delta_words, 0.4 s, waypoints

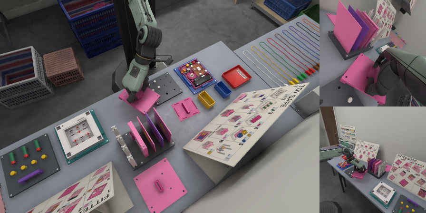R -84 698 409, -1 100 0, -57 -1 -82, 23, tips 22 27 129, 22 84 131, 8 54 76, -13 52 67. Base. Camera 770, 1 89 45, 100 -1 0

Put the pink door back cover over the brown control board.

R right 46 up 3 away 25 ccw 25 close 15t501507497i501492496m500499501r500499501 B500500500
